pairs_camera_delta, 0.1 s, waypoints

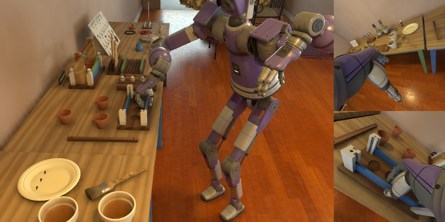R -104 -33 1586, 12 86 49, -99 11 3, 22, tips 13 29 124, 21 66 125, 4 66 125, -12 64 122. L 342 -83 1036, -1 85 53, 84 -28 47, 96, tips 15 12 123, 21 -106 124, 4 -106 125, -13 -107 122. Base. Camera 1663, 1 -85 -53

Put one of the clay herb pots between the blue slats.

R: position x=+0 y=-12 z=-8 grip=+7 thumb thumb_x=+2 thumb_y=-7 thumb_z=+0 index index_x=+0 index_y=+5 index_z=+0 middle middle_x=+0 middle_y=+5 middle_z=+0 ring ring_x=+0 ring_y=+7 ring_z=+0 | L: position x=+1 y=-1 z=+0 rotation rx=-0.1 ry=-0.1 rz=+0.0 | base forward=+0 left=+0 turn_left=+0.0
